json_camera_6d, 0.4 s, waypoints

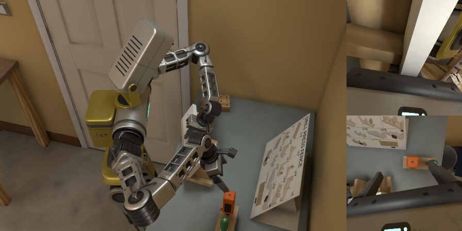R 183 213 1338, 47 61 63, -3 73 -68, 110. L 72 98 1713, -46 61 65, -89 -32 -33, 18. Base. Camera 1445, -5 -69 -73
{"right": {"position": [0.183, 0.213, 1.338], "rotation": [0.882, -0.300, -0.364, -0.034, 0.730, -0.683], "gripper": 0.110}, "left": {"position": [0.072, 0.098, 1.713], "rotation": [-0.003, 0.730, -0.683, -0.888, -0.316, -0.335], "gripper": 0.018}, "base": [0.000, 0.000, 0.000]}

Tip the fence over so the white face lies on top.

{"right": {"position": [0.183, 0.213, 1.338], "rotation": [0.882, -0.300, -0.364, -0.034, 0.730, -0.683], "gripper": 0.110}, "left": {"position": [0.087, 0.091, 1.697], "rotation": [0.170, 0.695, -0.699, -0.755, -0.364, -0.545], "gripper": 0.000}, "base": [0.000, 0.000, 0.000]}
